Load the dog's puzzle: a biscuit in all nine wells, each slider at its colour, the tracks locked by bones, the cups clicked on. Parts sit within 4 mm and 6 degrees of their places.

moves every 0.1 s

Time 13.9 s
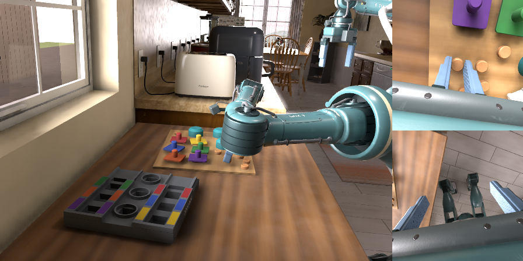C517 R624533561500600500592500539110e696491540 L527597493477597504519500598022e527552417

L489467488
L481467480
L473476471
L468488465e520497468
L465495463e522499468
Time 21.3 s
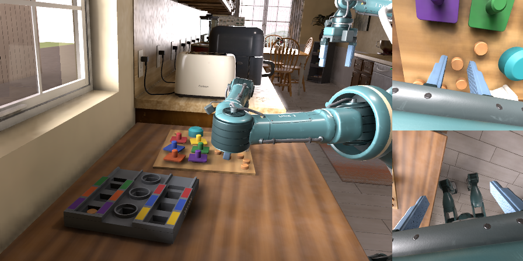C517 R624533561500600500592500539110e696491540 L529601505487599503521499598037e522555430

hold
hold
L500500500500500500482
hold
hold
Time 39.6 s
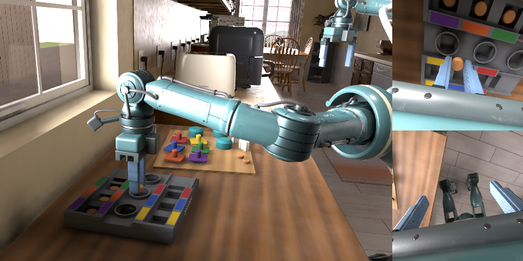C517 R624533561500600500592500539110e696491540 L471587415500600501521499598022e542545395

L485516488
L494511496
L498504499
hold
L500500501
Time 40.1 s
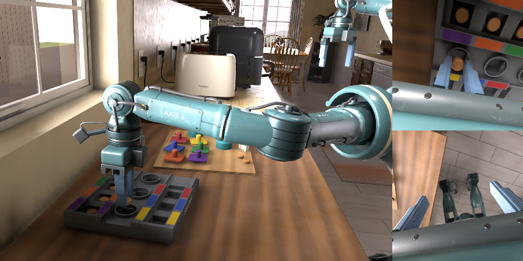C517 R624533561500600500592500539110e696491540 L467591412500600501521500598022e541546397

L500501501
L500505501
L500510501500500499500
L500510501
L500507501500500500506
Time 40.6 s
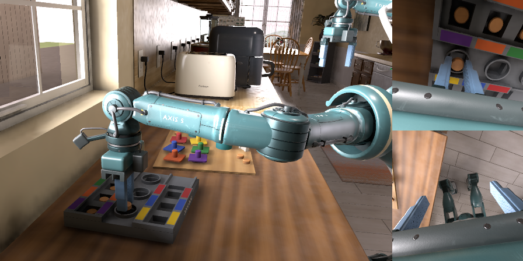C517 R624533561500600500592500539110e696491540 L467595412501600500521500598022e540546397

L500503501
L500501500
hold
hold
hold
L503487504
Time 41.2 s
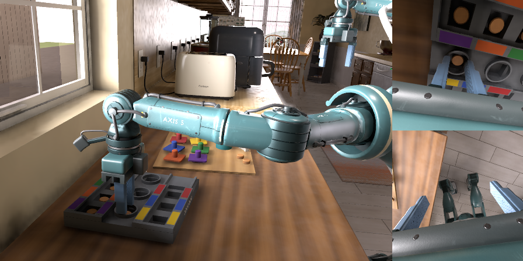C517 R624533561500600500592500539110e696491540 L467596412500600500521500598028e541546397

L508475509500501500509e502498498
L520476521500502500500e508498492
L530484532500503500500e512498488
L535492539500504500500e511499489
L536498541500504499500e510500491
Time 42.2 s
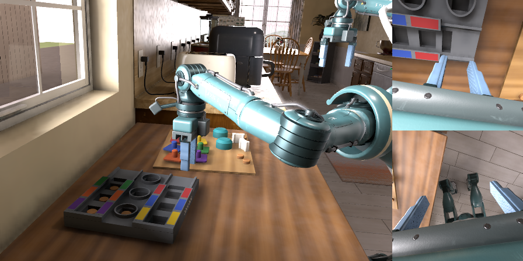C517 R624533561500600500592500539110e696491540 L499586448500600500532500595037e546546391

L537501542500503499500
L537501542501503499500e486505513
L536500541501504500500e483506517
L536500541501504500500e480505522
L537501541500503499500e477504528
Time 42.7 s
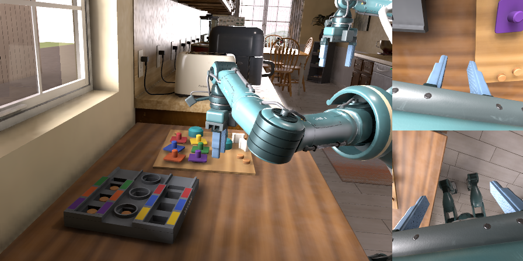C517 R624532561500600500592500539110e695491540 L519586471500600500538500593037e538548400

L536501541500503499500e475506534
L536501541501504499500
L536503540501504499500
L534507538500503499500
L526512530500503499500
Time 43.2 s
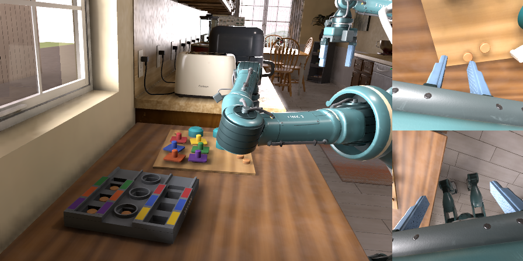C517 R624533561500600500592500539110e695491540 L540588494501600499544500590037e525552421

L517513520
L508509509501501500500
hold
hold
hold
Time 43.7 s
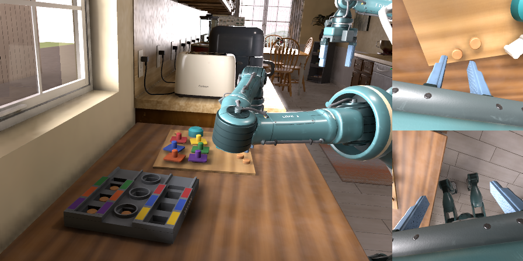C517 R624533561500600500592500539110e695491540 L543591498501600500546500589037e523554427

L499506500
L498514500
L499518500
L500518500
L500515500
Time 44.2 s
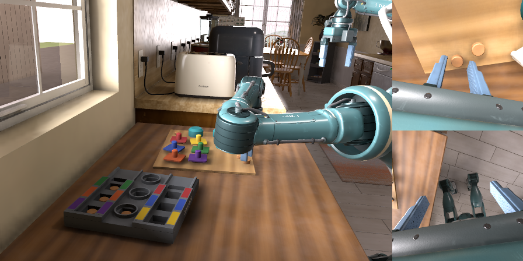C517 R624533561500600500592500539110e696491540 L543599498501600500545500589037e523554426

L500510500
L500505500
hold
hold
L500500500500500501482
hold
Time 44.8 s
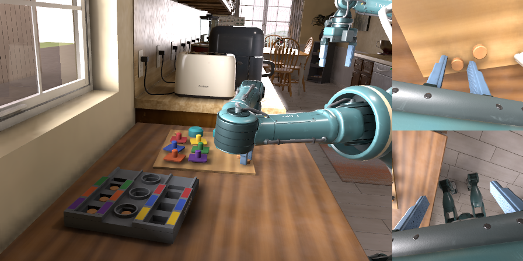C517 R624533561500600500592500539110e696491540 L543601498501600500546500589035e523554425

L500500500500500500500
hold
hold
hold
L498486498
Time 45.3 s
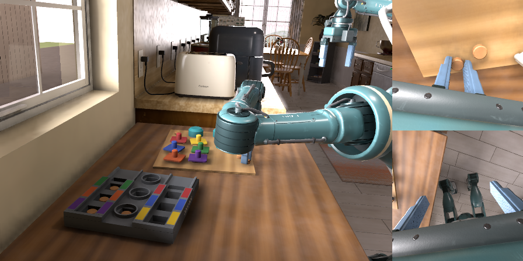C517 R624533561500600500592500539110e695491540 L543601498501600500546500589022e523554425

L495472495500499500500
L486466487500498500500
L476468477500497500500
L467479469500496500500
L462491465500496500500e519492463
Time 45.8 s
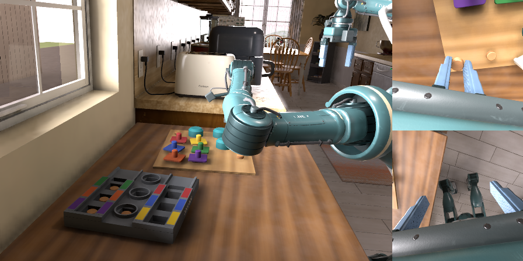C517 R624533561500600500592500539110e695491540 L531586486501600500541499591022e528550415

L460498463499496500500e520495465
L460500463499496500500
L460500463500496501500
L459500463500496501500
L460500463499496500500
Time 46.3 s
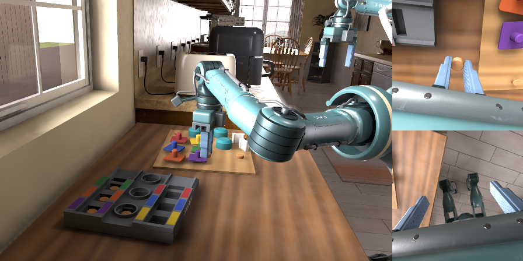C517 R624533561500600500592500539110e696491540 L511585468501600501534499594022e538547400

L460501463499496500500
L459500463500496501500e507501492
L459499463500495501500
L460500463499495501500
L460501463499496501500
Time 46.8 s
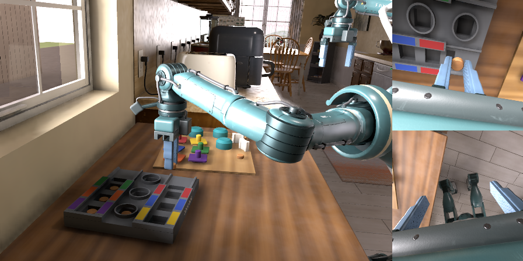C517 R624533561500600500592500539110e696491540 L488586447501600500526500596022e541546396

L460502464500496501500
L462505466500496500500
L472512476
L484517487499499501500
L493512496
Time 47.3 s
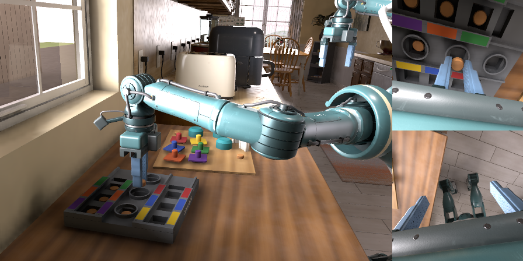C517 R624533561500600500592500539110e696491541 L471591431501600500521500598022e539546399

L498504500
hold
hold
L500505501
L500510501
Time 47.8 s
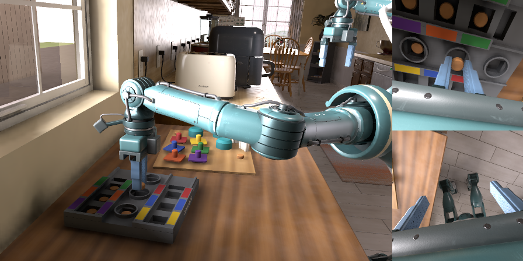C517 R624533561500600500592500539110e696491541 L471593432500600500521500598022e539546399

L500510501
L500507501501500499506
hold
L500501500500500500500
hold
hold
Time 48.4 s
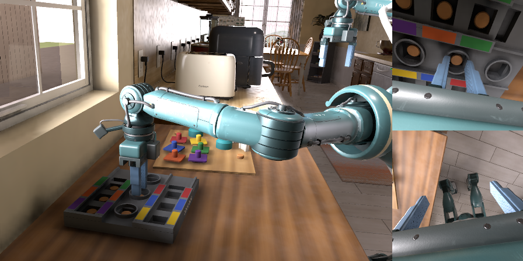C517 R624533561500600500592500539110e696491541 L471596432501600500521500598028e539546399

hold
L503487503
L508475509500500500509
L519477521e503501497
L530485533e502503497
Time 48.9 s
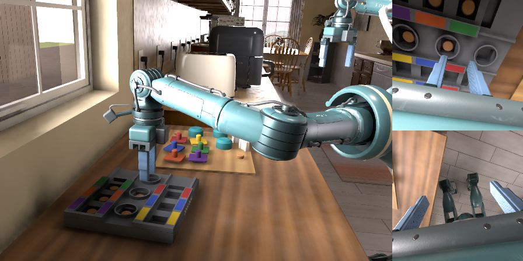C517 R624533561500600500592500539110e696491540 L477587439500600500521500598037e539546399

L535492539
L536497540
L537500540
L537501541
L537501541
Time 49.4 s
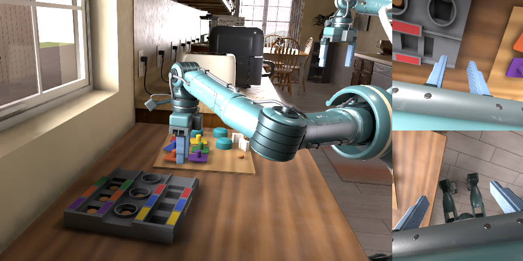C517 R624533561500600500592500539110e696491540 L497586461500600500521500598037e539546399

L537501541
L537500541
L536500541
L536501540
L536501540
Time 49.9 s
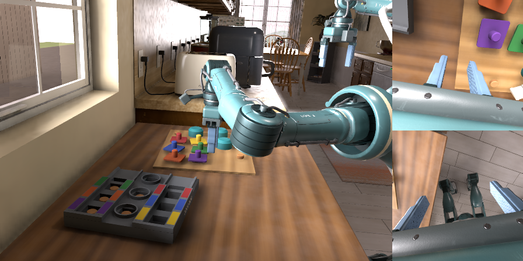C517 R624533561500600500592500539110e696491540 L515586481500600500521500598037e531548409

L536500541
L536500540
L536504539
L534508538
L526512529
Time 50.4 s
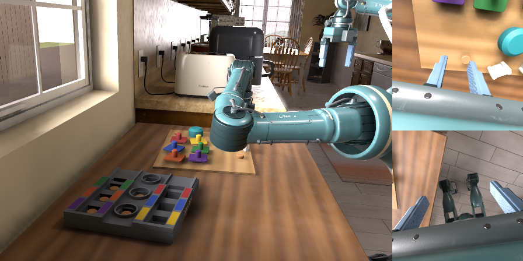C517 R624533561500600500592500539110e696491540 L537588504500600500521500598037e522555432

L517513519e495505519
L508508509e498500508
L502502503
hold
hold
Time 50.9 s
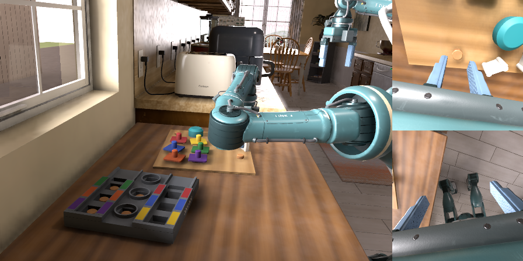C517 R624533561500600500592500539110e695491540 L540591508500600500521500598037e520556437

L500507500
L500514500
L499518500
L499519500
L500515500
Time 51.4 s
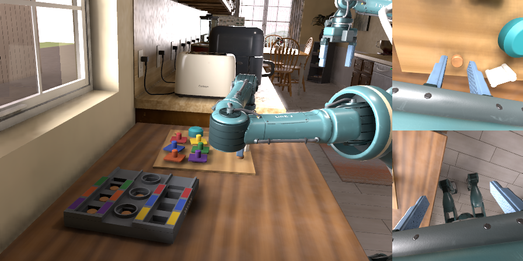C517 R624533561500600500592500539110e695491540 L540599508501600500521500598037e521557436

L500510499
L500505500
hold
hold
L500500500500500500483
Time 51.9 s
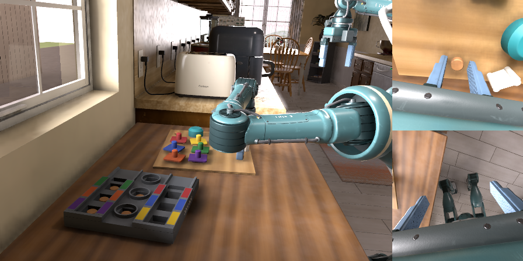C517 R624533561500600500592500539110e695491540 L540601508501600500521500598037e521557435

hold
hold
hold
hold
hold
L498486498500500500497
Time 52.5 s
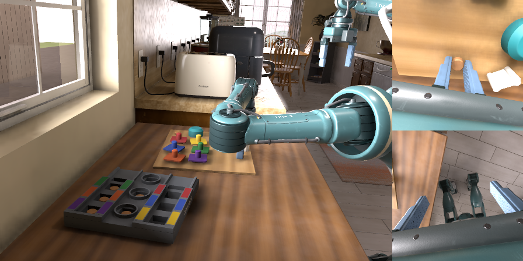C517 R624533561500600500592500539110e695491540 L540601508501600500521500598022e521557435

L494472494
L484465486
L475467478
L467479471
L461492466
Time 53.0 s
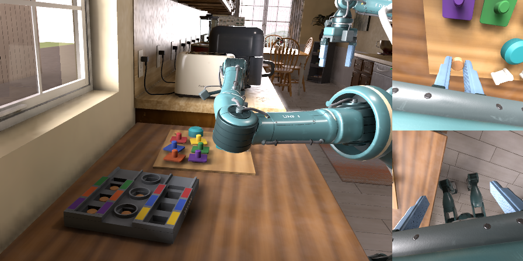C517 R624533561500600500592500539110e695491540 L527586497501600500521500598022e523553426

L459498464
L459500464
L459501463
L459500464
L459500464e510499483
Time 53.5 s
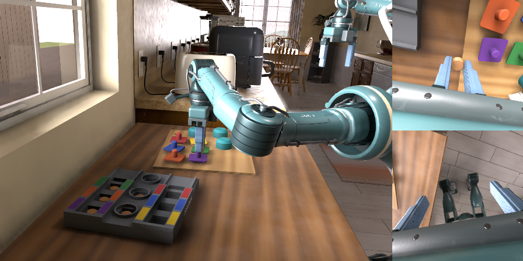C517 R624533561500600500592500539110e696491540 L504586476501600500521499598022e531548409

L459500464e509500486
L459500464
L458500464
L459502464
L462506466
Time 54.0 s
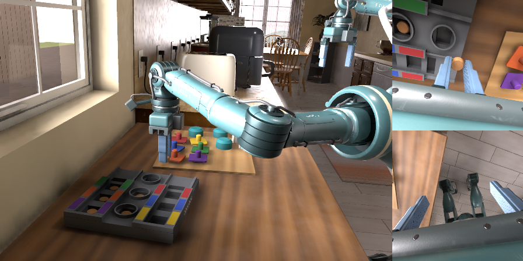C517 R624533561500600500592500539110e696491540 L482586456501600500521499598022e534547405

L472512476
L484517488
L494512496
L499504499
hold
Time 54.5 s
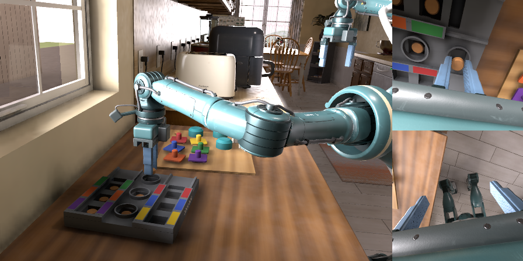C517 R624533561500600500592500539110e696491540 L475592451501600500521500598022e534547405

hold
hold
hold
L499505501
L499510501
L500510501
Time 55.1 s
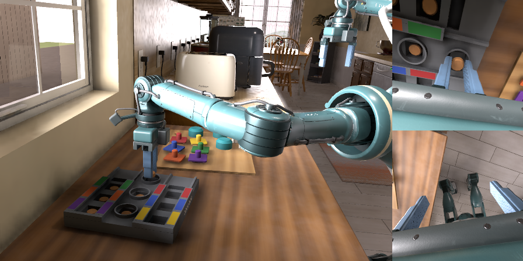C517 R624533561500600500592500539110e696491540 L475594451501600500521500598022e534547405

L500507500500500500506
hold
L500501500
hold
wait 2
L502487504500501500500
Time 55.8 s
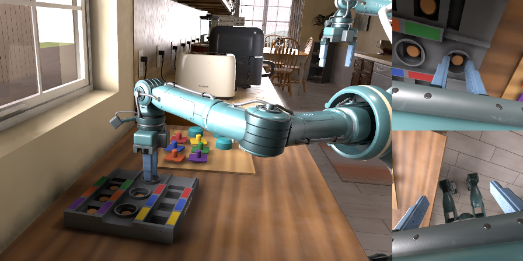C517 R624533561500600500592500539110e696491540 L475596451501600500521500598028e534547405

L506476509500501500509
L514476523500503500500
L522483536500505500500
L526492542500506500500
L527498544500506500500
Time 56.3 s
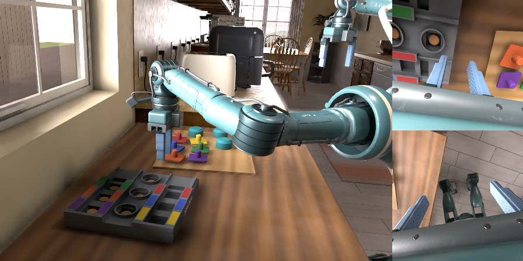C517 R624533561500600500592500539110e696491540 L484586466500600500528500596037e531548409

L528500545500506500500
L528500545500506500500
L528500545500506499500
L528500545500505499500
L528501545501505500500
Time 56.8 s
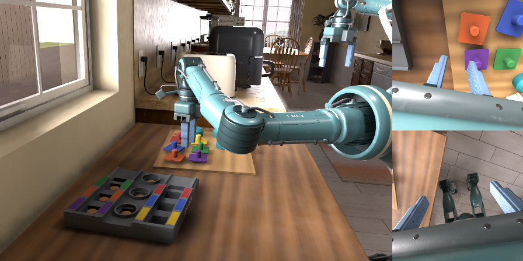C517 R624533561500600500592500539110e695491540 L500586491501600499538500592037e524552423

L528500545501506500500
L528500545500506500500e490507538
L527500545500506500500e492505541
L528500545500506499500e495505542
L528500545501506499500
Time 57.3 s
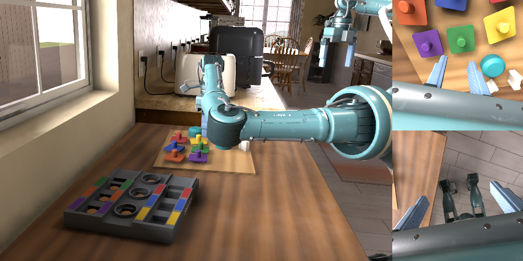C517 R624533561500600500592500539110e696491540 L514586513500600500547500588037e520556445

L528501545501506500500e500500542
L528501545500506500500e503496544
L528500545500506500500e505491543
L528500545501505500500e508492543
Re500502500 L528500545501505500500e511490542
